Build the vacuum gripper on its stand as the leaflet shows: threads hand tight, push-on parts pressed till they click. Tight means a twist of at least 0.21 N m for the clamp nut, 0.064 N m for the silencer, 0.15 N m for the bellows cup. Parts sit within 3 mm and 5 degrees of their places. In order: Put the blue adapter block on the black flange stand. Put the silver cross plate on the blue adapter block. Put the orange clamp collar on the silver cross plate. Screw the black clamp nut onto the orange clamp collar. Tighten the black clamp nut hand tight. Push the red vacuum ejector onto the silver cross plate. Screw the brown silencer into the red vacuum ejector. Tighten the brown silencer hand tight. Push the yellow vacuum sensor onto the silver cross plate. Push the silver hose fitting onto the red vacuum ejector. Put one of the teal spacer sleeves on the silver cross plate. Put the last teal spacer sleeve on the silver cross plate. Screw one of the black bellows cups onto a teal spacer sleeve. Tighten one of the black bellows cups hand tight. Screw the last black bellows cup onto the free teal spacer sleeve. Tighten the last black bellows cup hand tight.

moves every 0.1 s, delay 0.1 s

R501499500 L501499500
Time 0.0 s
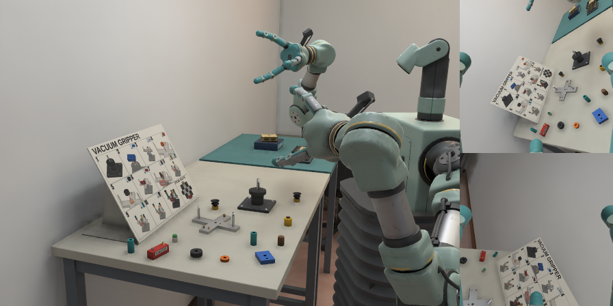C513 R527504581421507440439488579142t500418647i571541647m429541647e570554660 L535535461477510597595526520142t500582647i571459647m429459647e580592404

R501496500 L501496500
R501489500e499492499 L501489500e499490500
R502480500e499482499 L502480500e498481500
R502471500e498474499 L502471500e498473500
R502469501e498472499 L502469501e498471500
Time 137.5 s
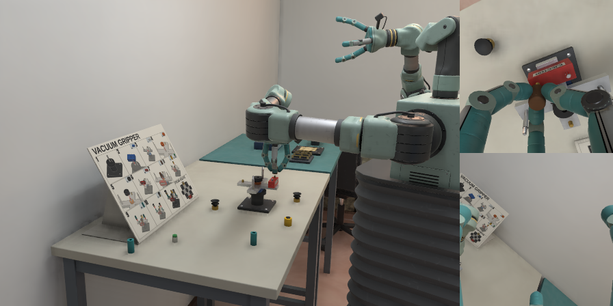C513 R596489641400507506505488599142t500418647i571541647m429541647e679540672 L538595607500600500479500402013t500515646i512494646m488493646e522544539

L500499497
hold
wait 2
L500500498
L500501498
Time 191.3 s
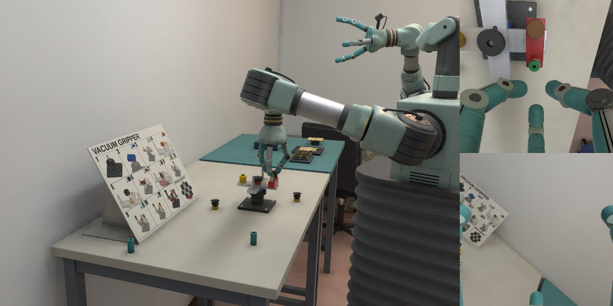C513 R596489641400507506505488599142t500418647i571541647m429541647e679540672 L532592589500600499597500523024t500520647i517490646m483490647e518520521

L482504434500496500500
L483505434500496500500
L483506434500495500500
L483508434500495500500
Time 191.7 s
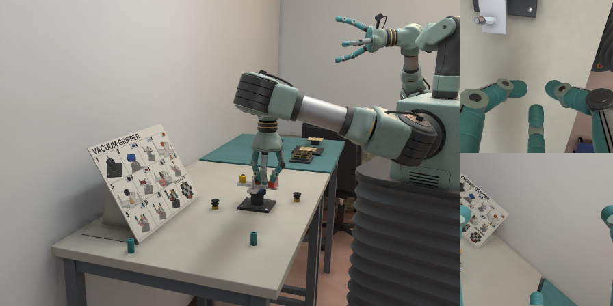C513 R595489641400507506505488599142t500418647i571541647m429541647e679540672 L526593568500600500596500527024t500520647i517490646m483490647e515521499

L483511435500495500500
L483516437500496500500
L484522442500496500500
L487531451500496500500
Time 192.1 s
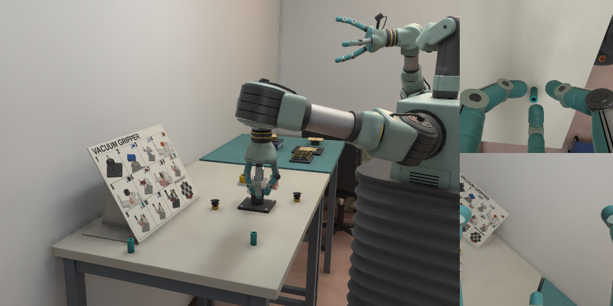C513 R595489641400507506505488599142t500418647i571541647m429541647e679540672 L520597546500600500595500533024t500520647i517490646m483490647e516525477

L491538461500496500500
L495537475
L498531487
L499519495499499500500
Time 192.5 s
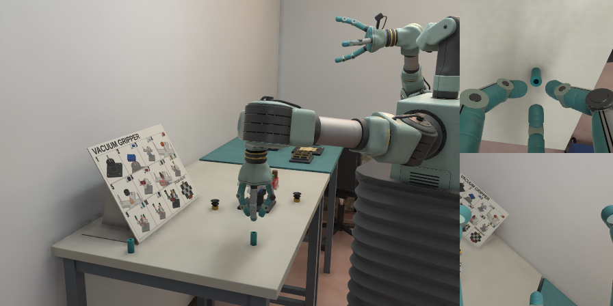C513 R595489640400507506505488599142t500418647i571541647m429541647e679540672 L516610532500600500593500537024t500520647i517490646m483490647e518534463

hold
hold
L501499500
hold
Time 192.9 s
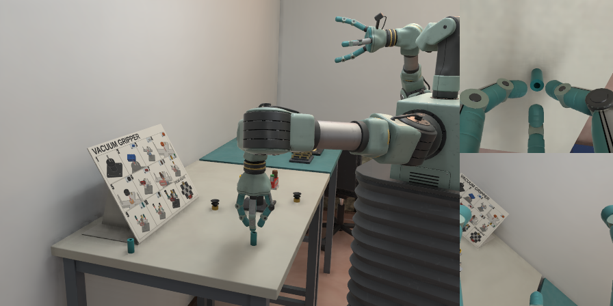C513 R595489641400507506505488599142t500418647i571541647m429541647e679540672 L516613531500600499593500537024t500520647i517490646m483490647e518536464

hold
hold
hold
L501499501
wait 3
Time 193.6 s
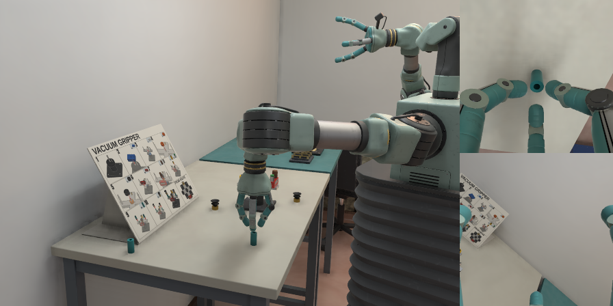C513 R595489641400507506505488599142t500418647i571541647m429541647e679540672 L516613532500600500593500537024t500520647i517490646m483490647e517535464

hold
L501505499t500505500i504497501m496498500
L502512498501500500500
L502519498
L501521498i502499500
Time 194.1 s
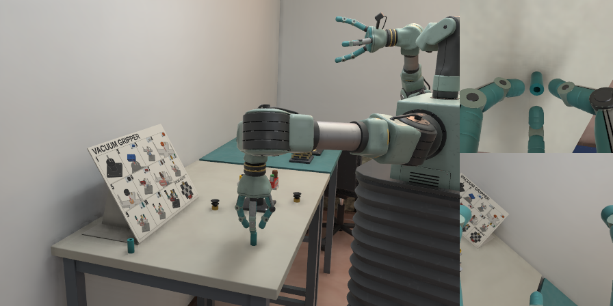C513 R595489641400507506505488599142t500418647i571541647m429541647e679540672 L516617532500600500593500537033t500525647i521488647m479488647e517537464

L501518499
L501513499500500501500
L501507500
hold
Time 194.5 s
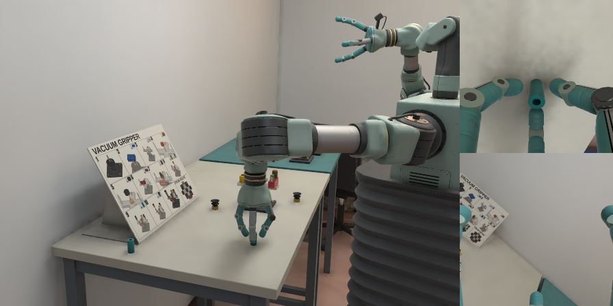C513 R595489641400507506505488599142t500418647i571541647m429541647e679540672 L516622531500600500593500537034t500525647i522487647m479488647e517540465

hold
hold
Lt500495500i496503500m504503500
Lt500494500m505503500
Lt500494500i495503500m505503500
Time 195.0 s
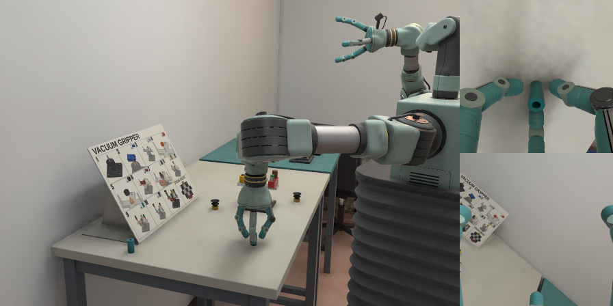C513 R595489641400507506505488599142t500418647i571541647m429541647e679540672 L516622532500600500593500537030t500522647i520488647m480489647e517540465

Lt500494500i495503500m505503500
Lt500494500i495503500m505503500
Lt500494500i495503500m506503500
Lt500494500i495503500m506503500
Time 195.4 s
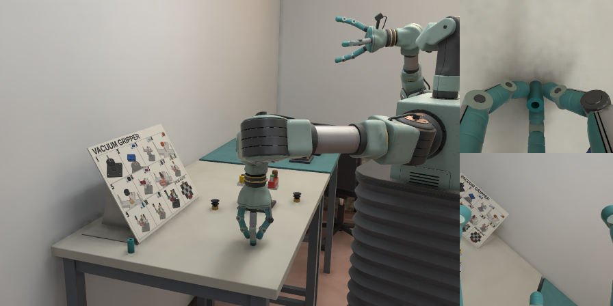C513 R595489641400507506505488599142t500418647i571541647m429541647e679540672 L516622532500600500593500537016t500515647i515492647m486492647e517540465

Lt500497499i496502498m504502498
Lt500494496i491505495m509505494
Lt500490494i486508491m514508491
L501498499t500489494i485508491m515509491
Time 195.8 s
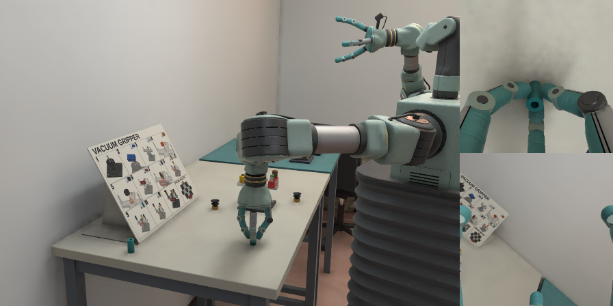C513 R595489641400507506505488599142t500418647i571541647m429541647e679540672 L516622532500600500593500537013t500513647i513492647m488493647e517540465

L501492499m514508492
L501485501i486508492
L502472509500501500500i487508492
L504462520m515507492
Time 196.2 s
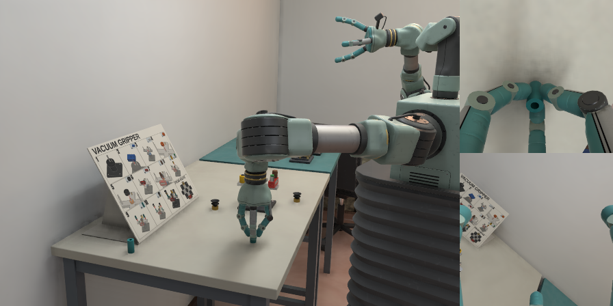C513 R595489641400507506505488599142t500418647i571541647m429541647e679540672 L516620532500600500593500537012t500513646i513492647m488494647e517539464

L507453533
L508450543500501500500e493469541
L509449549500502500500
L509449551
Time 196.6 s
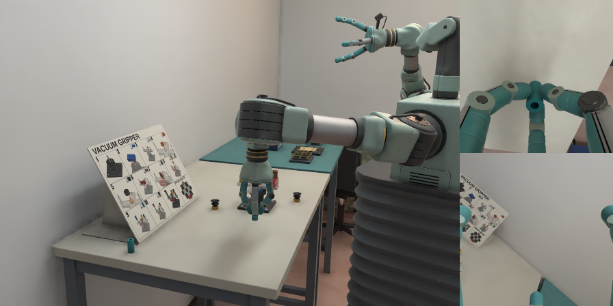C513 R595489641400507506505488599142t500418647i571541647m429541647e679540672 L518603545500600500593500536012t500513646i513492646m488494647e515529476

L510450550500502499500
L510452547
L509460539
L507470529500501500500
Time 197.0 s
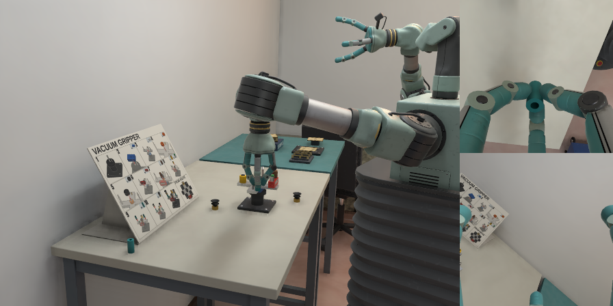C513 R595489641400507506505488599142t500418647i571541647m429541647e679540672 L521588560500600500594500534012t500513646i513492646m488494647e515520491

L504482517
hold
Li487509492m515506492
hold
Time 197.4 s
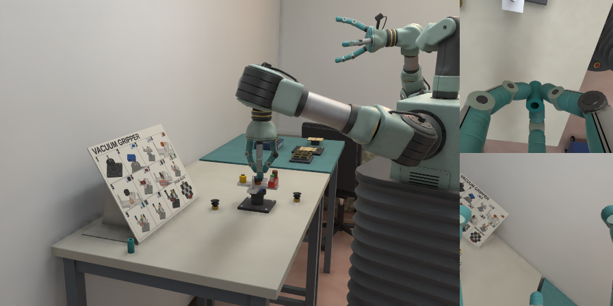C513 R596489641400507506505488599142t500418647i571541647m429541647e679540672 L522584565500600500594500534012t500513646i513492646m488494647e516517495

hold
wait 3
L501499498
L500499497
hold
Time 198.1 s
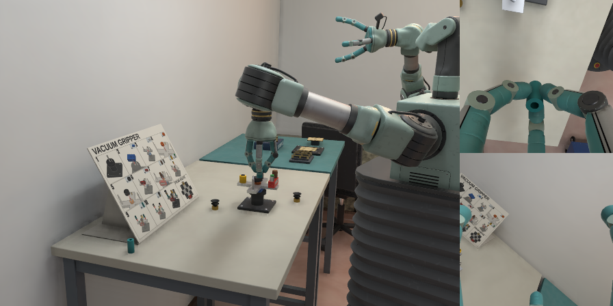C513 R595489641400507506505488599142t500418647i571541647m429541647e679540672 L522584565500600500594500534012t500513646i513493646m488493647e516517495

L500499498
hold
hold
B502500496
B506500484
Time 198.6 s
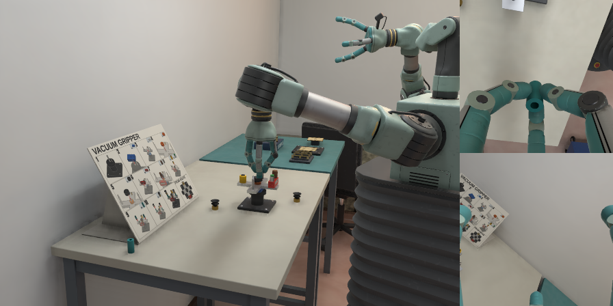C513 R595489641400507506505488599142t500418647i571541647m429541647e679540672 L522584565500600500594500534012t500513646i513493646m488493647e516517495

B512500467
B519500450
B524499438
B526499432
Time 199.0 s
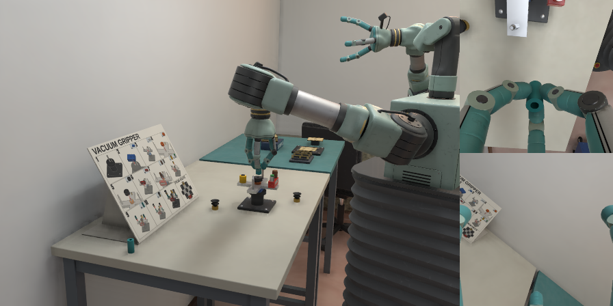C513 R602489646401507515514487598142t500418647i571541647m429541647e687540671 L522584577500600500597500526012t500513646i513493646m488493647e510517509

B526499431
B525499435
B521499444
B516500457
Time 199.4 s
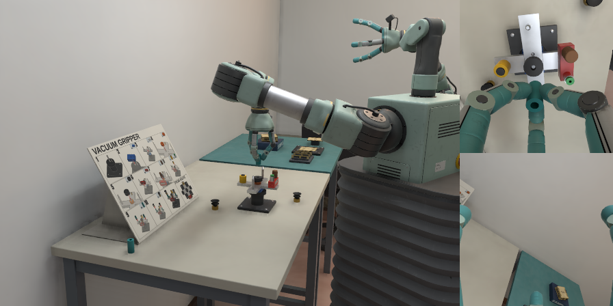C513 R616490661406507533532488594142t500418647i571541647m429541647e705540667 L524584608500600500600500506012t500513646i513493646m488493647e500517542

B509500475
hold
hold
hold
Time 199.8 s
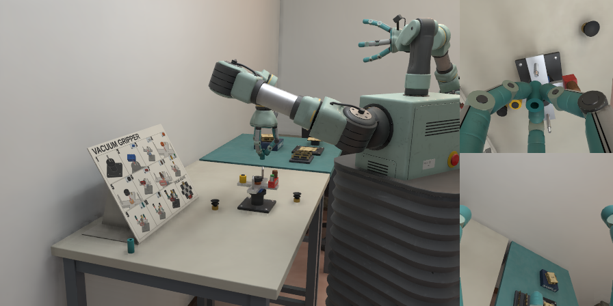C513 R624490666409507541540488591142t500418647i571541647m429541647e713540665 L528584621500600500600500498012t500513646i513493646m488493647e498517557

Lt500490495i486507492
hold
hold
hold
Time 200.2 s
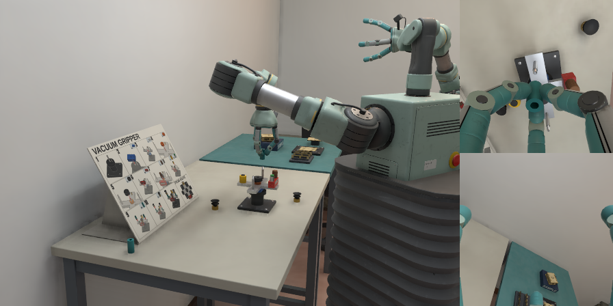C513 R624489665409507541540488591142t500418647i571541647m429541647e713540665 L528584620500600500600500498012t500513646i513492646m488493647e498517557

hold
hold
hold
hold
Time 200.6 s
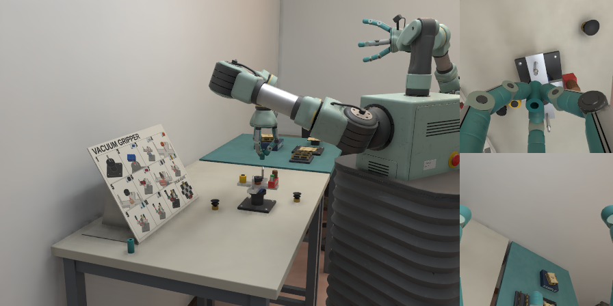C513 R624489665409507541540488591142t500418647i571541647m429541647e713540665 L528584620500600500600500498012t500513646i513492646m488493647e498517557

hold
L501504501500502500500
L501510503500505500500
L501514503500505500500
L501514502500504500500
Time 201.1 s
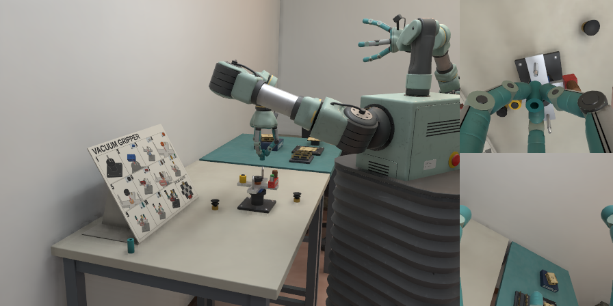C513 R624489665409507541540488591142t500418647i571541647m429541647e713540665 L528585621500600500600500497012t500513646i513492646m488493647e498518557

hold
L500504499
hold
hold
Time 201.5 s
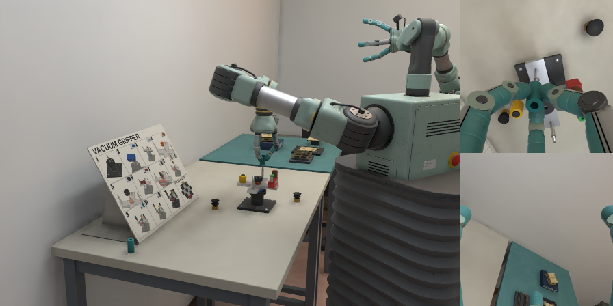C513 R624489665409507541540488591142t500418647i571541647m429541647e713540665 L528589621500600500600500493012t500513646i513492646m488493647e498520559

hold
L501501498
L502503498
L503505498
L502506498
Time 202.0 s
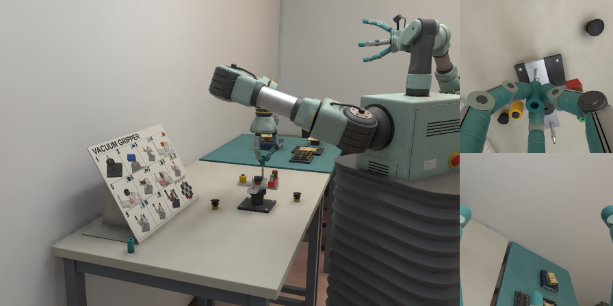C513 R624489665409507541540488591142t500418647i571541647m429541647e713540665 L529590621500600500600500493012t500513646i513492646m488493647e498520559

L501507499
L500507499500500501500
L500507499
L500507499
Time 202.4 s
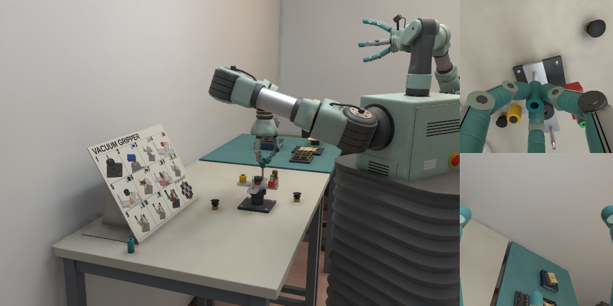C513 R624489665409507541540488591142t500418647i571541647m429541647e713540665 L529592621500600500600500493012t500513646i513492646m488493647e497522560

hold
hold
hold
hold
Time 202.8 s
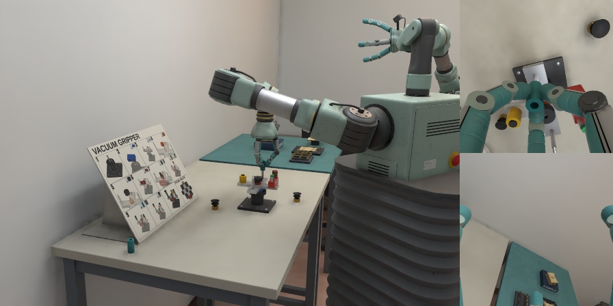C513 R624489665409507541540488591142t500418647i571541647m429541647e713540665 L529594621499600500600501493012t500513646i513492646m488493647e497522560

L500504498
L500509498
L500513498
L500514498
L500514498
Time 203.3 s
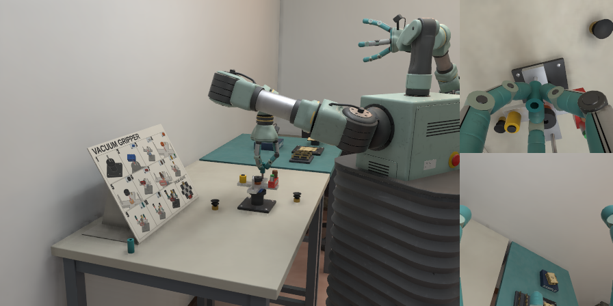C513 R624489665409507541540488591142t500418647i571541647m429541647e713540665 L529597621499600500600501493012t500513646i513492646m488493647e497524560

L500513499
L500510499
L501507499
Li487509492m515506491
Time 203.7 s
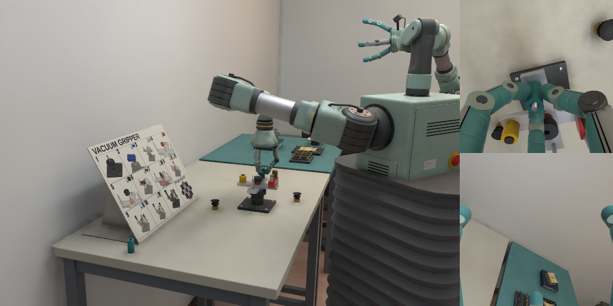C513 R624489665409507541540488591142t500418647i571541647m429541647e713540665 L529602621499600500600501493012t500513646i513492646m488493647e497527561

L500501499
hold
hold
Lt500495498i493504497m508503497
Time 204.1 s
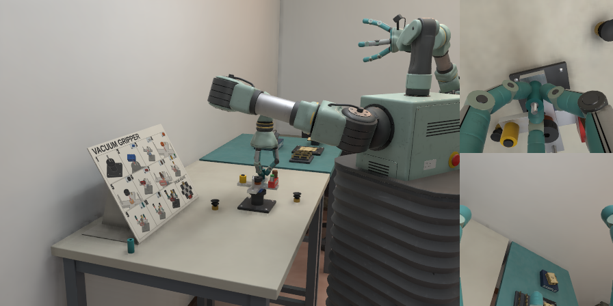C513 R624489665409507541540488591142t500418647i571541647m429541647e713540665 L529602621499600500600501493012t500513646i513493646m489493646e497527561

Lt500499500i499500500m500500501
Lt500502500i501499500m499499500
Lt500503500i502499500m498499500
Lt500504499i503498499m497498499
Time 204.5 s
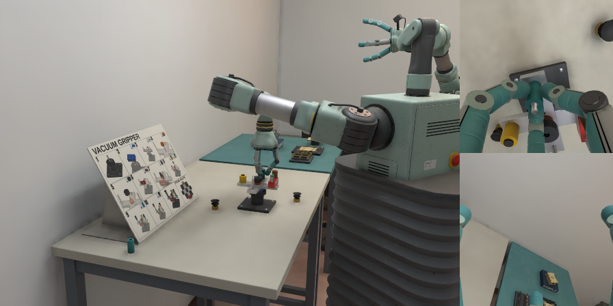C513 R624489665409507541540488591142t500418647i571541647m429541647e713540665 L529602621499600500600501493015t500514647i515492647m487492647e496527561

Lt500508500i506496500m493496500
Li505497500m494497500
Li503498500
hold
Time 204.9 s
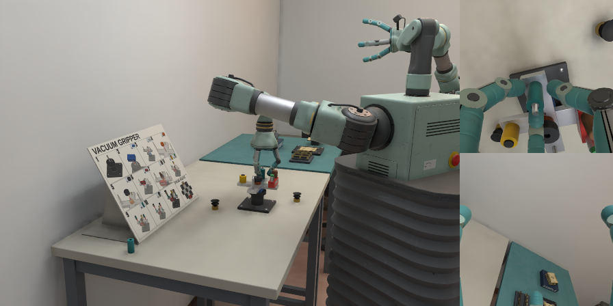C513 R624489665409507541540488591142t500418647i571541647m429541647e713540665 L529603621499600500600501493030t500523647i520489647m480489647e496527561

hold
L500496498
L500490498
L500482497500497500500
L498472496500492500500
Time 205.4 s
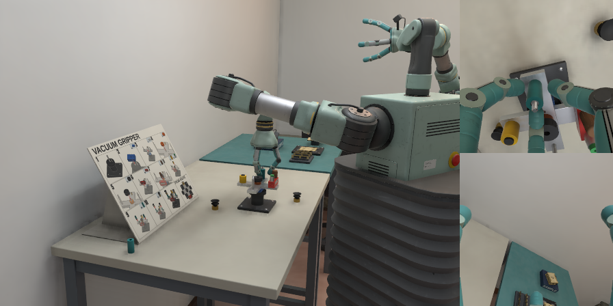C513 R624489665409507541540488591142t500418647i571541647m429541647e713540665 L529600621499600500600501494030t500523647i520489646m480488647e497526560

L492470489500485500500
L481473479501479500500
L471483467501474500500
L462492457500469500500
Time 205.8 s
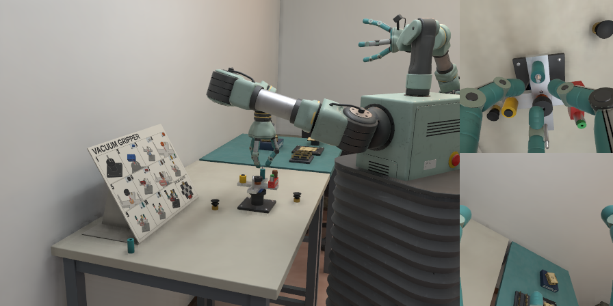C513 R624489666409507541540488591142t500418647i571541647m429541647e713540665 L524592616499600500599501514030t500523647i520489646m480488647e495522552

L457499451500466500500
L454503449500464500500
L454505448500464500500
L454505449500464500500
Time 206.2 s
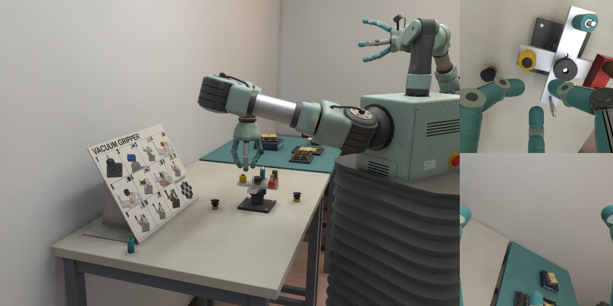C513 R624489665409507541540488591142t500418647i571541647m429541647e713540665 L511592602500600500588500547030t500523647i520488646m480488647e491525538

L455505449500465500500
L455505449500465500500
L454505449499464500500
L454505449499464500500
